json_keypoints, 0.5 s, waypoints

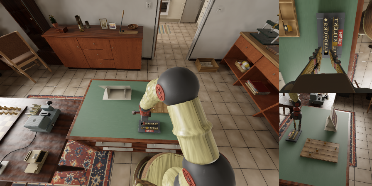R 391 253 65, 0 0 -100, -97 -23 0, 28. Base. Camera 48 213 943, 58 14 -80, 23 -97 0
{"arm": {"points": [390.9, 253.6, 184.6, 414.1, 258.5, 64.6, 367.5, 247.6, 64.6]}, "base": [0.0, 0.0, 0.000]}

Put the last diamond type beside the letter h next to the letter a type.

{"arm": {"points": [467.5, 225.6, 197.2, 481.6, 246.4, 77.0, 452.4, 203.9, 77.3]}}
